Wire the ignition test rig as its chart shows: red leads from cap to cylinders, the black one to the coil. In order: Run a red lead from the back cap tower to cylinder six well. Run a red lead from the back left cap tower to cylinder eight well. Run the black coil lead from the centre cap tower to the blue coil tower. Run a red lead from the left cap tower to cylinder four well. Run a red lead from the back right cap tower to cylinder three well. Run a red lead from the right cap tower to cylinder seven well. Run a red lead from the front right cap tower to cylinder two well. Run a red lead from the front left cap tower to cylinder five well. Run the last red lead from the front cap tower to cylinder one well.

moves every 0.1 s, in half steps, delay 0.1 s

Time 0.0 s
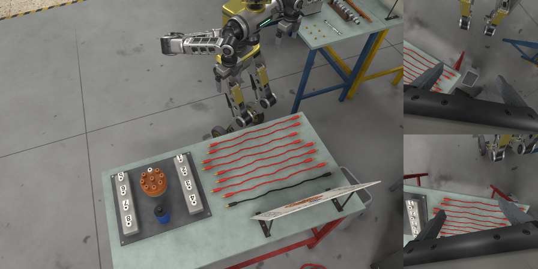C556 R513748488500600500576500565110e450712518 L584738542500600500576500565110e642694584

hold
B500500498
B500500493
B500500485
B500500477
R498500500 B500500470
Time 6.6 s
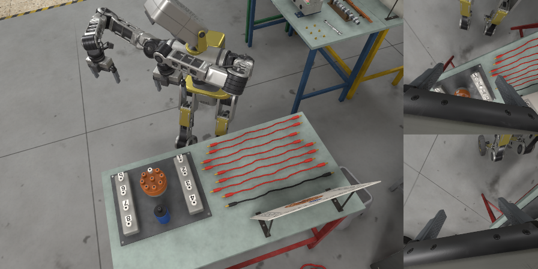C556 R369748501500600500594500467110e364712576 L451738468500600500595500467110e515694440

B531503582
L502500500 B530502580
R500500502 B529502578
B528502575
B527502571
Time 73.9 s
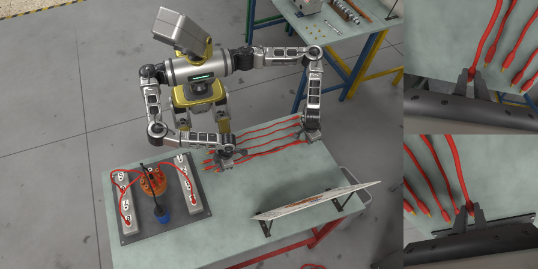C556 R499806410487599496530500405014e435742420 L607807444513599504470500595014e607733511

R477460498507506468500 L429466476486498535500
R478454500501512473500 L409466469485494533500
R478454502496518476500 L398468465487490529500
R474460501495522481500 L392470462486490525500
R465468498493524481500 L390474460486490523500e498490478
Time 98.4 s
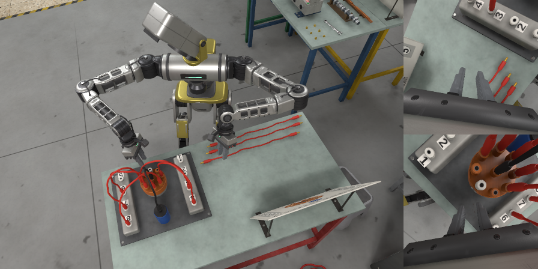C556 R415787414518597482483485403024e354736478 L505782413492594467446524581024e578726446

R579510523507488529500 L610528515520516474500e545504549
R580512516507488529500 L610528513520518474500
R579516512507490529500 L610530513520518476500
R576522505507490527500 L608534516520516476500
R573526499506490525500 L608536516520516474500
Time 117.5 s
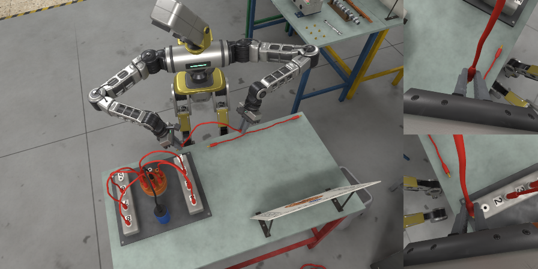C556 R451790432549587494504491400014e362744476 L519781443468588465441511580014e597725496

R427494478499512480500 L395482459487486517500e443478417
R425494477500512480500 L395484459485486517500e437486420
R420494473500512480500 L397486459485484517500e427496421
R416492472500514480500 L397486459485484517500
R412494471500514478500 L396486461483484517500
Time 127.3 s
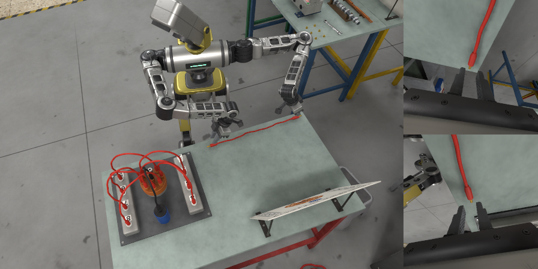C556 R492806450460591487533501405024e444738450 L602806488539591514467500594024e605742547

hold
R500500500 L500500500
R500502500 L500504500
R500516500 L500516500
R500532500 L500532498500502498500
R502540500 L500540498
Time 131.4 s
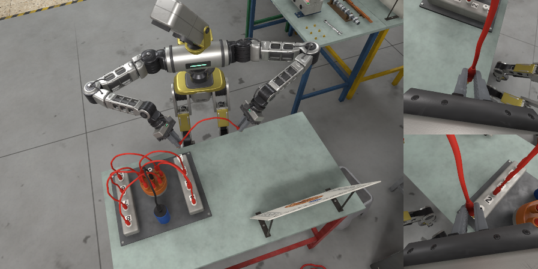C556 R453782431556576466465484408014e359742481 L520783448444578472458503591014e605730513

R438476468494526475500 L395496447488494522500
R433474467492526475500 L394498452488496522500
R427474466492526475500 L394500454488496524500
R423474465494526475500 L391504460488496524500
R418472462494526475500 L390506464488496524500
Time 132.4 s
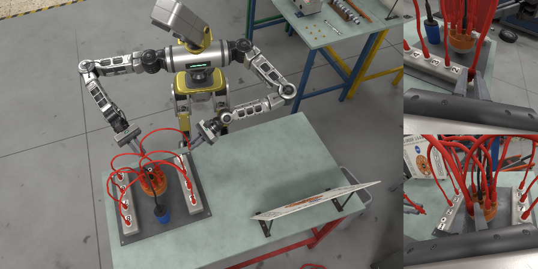C556 R416771411559543432425499434014e348737511 L463786428421544457452500588014e576752473

R526524463500502498500 L455528473e454532482
R524520473 L470522479e467520487
R517514481 L479516485e476514492
R510508490 L488508492e489506496
Le496502499
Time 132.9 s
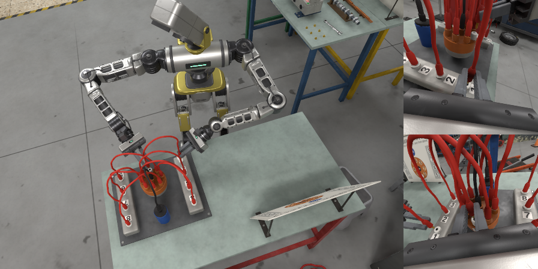C556 R421776403559542431424500435014e350741500 L452792422421542455451500587014e564760468

hold
hold
R498510500 L502510500498500502500
R498520500 L502520500
R500522500 L500522500
R500518500 L500520500
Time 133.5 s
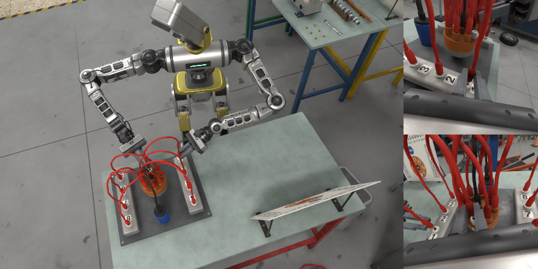C556 R421778403559542431424500435014e350741500 L453794422421541455451500587014e564763469

R500512500
R500506500 L502508498
hold
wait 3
R500514500 L502516500
R500526500 L502528500e496528511
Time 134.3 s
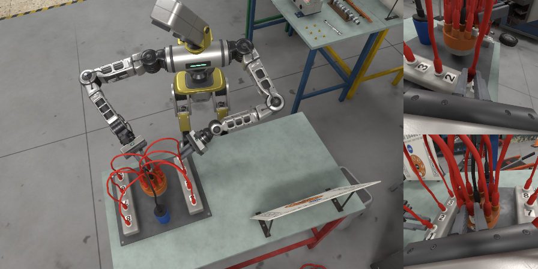C556 R421780403559541430424500435014e350742500 L452796422420541455451500587014e564765469

R500536500 L502536498e494534513
R500534500 L502536500
R500534500 L502536498
hold
hold
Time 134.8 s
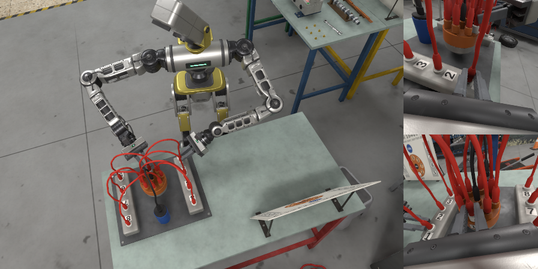C556 R421783403559539429423499436014e351743499 L452799422420538454451501587014e563770472

hold
R500512500 L502514498
R500502500 L502502498
R500498500 L502500500
hold
hold
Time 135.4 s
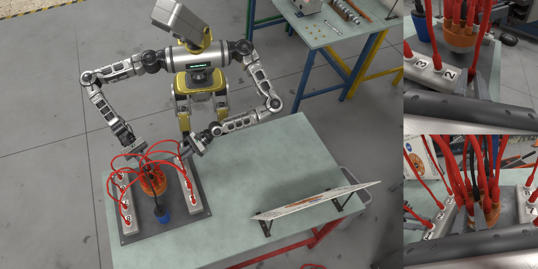C556 R421783403559541430424500435014e351743499 L452799422420541455451500587014e564769471

R500498500500500500510 L502500500500500498510
R500498500500500500507 L502500500500500498507
hold
hold
R495498505 L507498503
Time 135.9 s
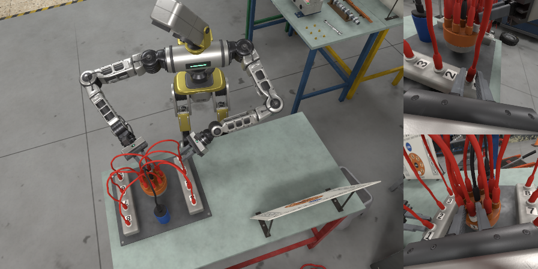C556 R421783403559542431424500435021e351743499 L452799422421541455451500587021e564769471

R486496515 L518494509
R478482524 L529482515
R473462531500500502500 L536464522502500500500
R468446540502500502529 L545446527502500500529
R462434547 L552434529e558446518
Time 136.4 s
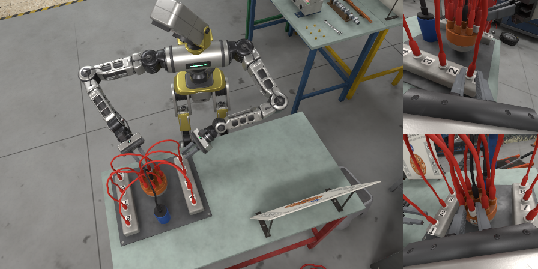C556 R417779407558542431424500436021e349740506 L458795425421542455451500587021e570766473

R453438555e492474583 L561438536e564444529
R446452562 L572452542e571450546
R446466564 L575468544e569460557
R452476559500498500500 L568476539e559462557
R460482548 L552482531e545466549
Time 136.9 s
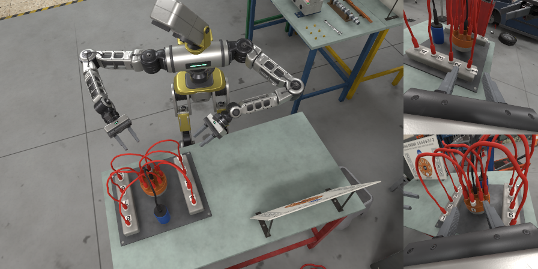C556 R404764423558543431423500436050e348734528 L476781435421542455451500587050e587753483

R469488534 L538486522
R481494520 L525492514
R491498508
hold
hold
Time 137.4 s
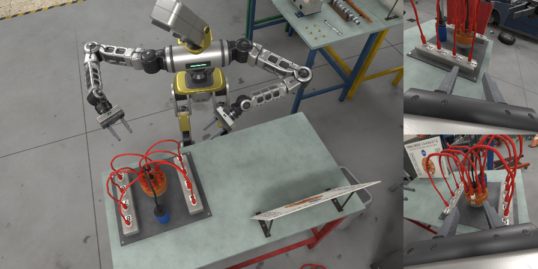C556 R397761431559543431424500435050e350734540 L485777441421542455451500587050e595747492

hold
hold
hold
hold
hold
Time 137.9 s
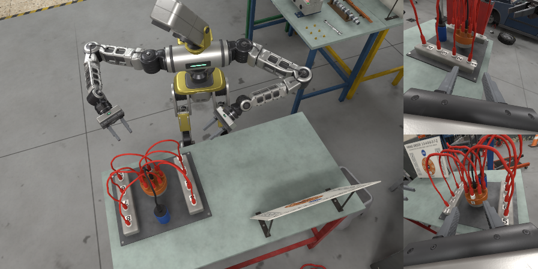C556 R397761431559543431424500435050e350734539 L485778441421542455451500587050e595747492

hold
hold
hold
hold
hold
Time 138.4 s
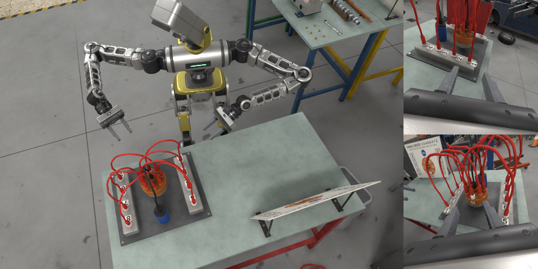C556 R397761431559543431424500435050e350734539 L485778441421542455451500587050e595747492

done
